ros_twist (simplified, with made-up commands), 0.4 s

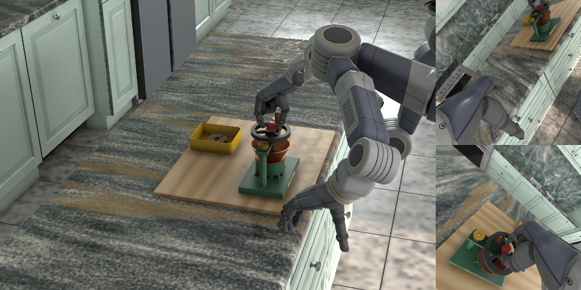R 497 -221 1058, 0 0 -100, 98 -18 0, 14, tips 15 27 124, 16 67 125, 7 45 63, -10 43 56, -22 42 51. L 369 290 1084, 0 0 -100, -82 57 0, 96, tips 15 12 123, 21 -105 124, 4 -106 125, -13 -107 122, -28 -104 102. Base. Camera 384 1392 1865, 14 -87 -47, -99 -14 -3

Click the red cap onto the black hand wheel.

right_twist: {linear: {x: 0.001, y: -0.002, z: 0.033}, angular: {x: 0.00, y: 0.00, z: 0.00}}
right_gripper: {position: 0.015}
right_thumb: {thumb_x: -0.001, thumb_y: -0.003, thumb_z: 0.000}
right_index: {index_x: -0.002, index_y: 0.003, index_z: 0.000}
right_middle: {middle_x: -0.002, middle_y: 0.002, middle_z: 0.013}
right_ring: {ring_x: 0.000, ring_y: -0.007, ring_z: 0.017}
right_little: {little_x: 0.003, little_y: -0.004, little_z: 0.016}
left_twist: {linear: {x: 0.000, y: 0.000, z: 0.000}, angular: {x: 0.00, y: 0.00, z: 0.00}}
left_gripper: {position: 0.096}
left_thumb: {thumb_x: 0.000, thumb_y: 0.000, thumb_z: 0.000}
left_index: {index_x: 0.000, index_y: 0.000, index_z: 0.000}
left_middle: {middle_x: 0.000, middle_y: 0.000, middle_z: 0.000}
left_ring: {ring_x: 0.000, ring_y: 0.000, ring_z: 0.000}
left_little: {little_x: 0.000, little_y: 0.000, little_z: 0.000}
cmd_vel: {linear: {x: 0.000, y: 0.000}, angular: {z: 0.000}}
